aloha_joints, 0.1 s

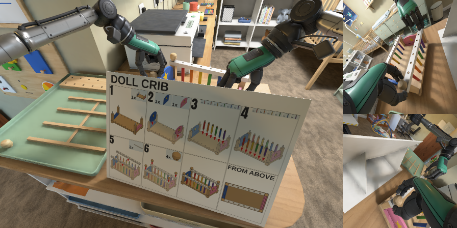R joints 102 35 -86 73 123 -79 -66, 558 -86 156, -1 0 -100, -21 98 1, 33, tips 15 22 124, 24 70 125, 6 71 125, -10 41 63, -22 39 59. L joints 105 44 -91 68 117 -64 -45, 645 193 157, 2 0 -100, -45 89 -1, 33, tips 15 -22 124, 24 -71 126, 6 -70 125, -10 -40 66, -22 -39 59. Torso joints 188. Base. Head 11 34. Camera 171 18 455, 68 16 -71, 19 -98 -4
[1.840, 0.760, -1.594, 1.186, 2.038, -1.110, -0.779, 0.35, 0.015, -0.022, 0.124, 0.024, -0.071, 0.126, 0.006, -0.070, 0.125, -0.010, -0.040, 0.066, -0.022, -0.039, 0.059, 1.779, 0.613, -1.499, 1.282, 2.151, -1.373, -1.149, 0.34, 0.015, 0.022, 0.124, 0.024, 0.070, 0.125, 0.006, 0.071, 0.125, -0.010, 0.041, 0.063, -0.022, 0.039, 0.059, 0.188, 0.000, 0.000, 0.000, 0.199, 0.599]

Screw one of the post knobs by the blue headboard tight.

[1.820, 0.566, -1.557, 0.830, 2.188, -1.427, -1.302, 0.34, 0.016, -0.023, 0.124, 0.024, -0.072, 0.126, 0.006, -0.071, 0.125, -0.010, -0.040, 0.066, -0.021, -0.039, 0.059, 1.785, 0.615, -1.498, 1.285, 2.151, -1.375, -1.143, 0.34, 0.015, 0.022, 0.124, 0.024, 0.071, 0.125, 0.006, 0.071, 0.125, -0.010, 0.041, 0.065, -0.022, 0.039, 0.059, 0.186, 0.000, 0.000, 0.000, 0.199, 0.599]
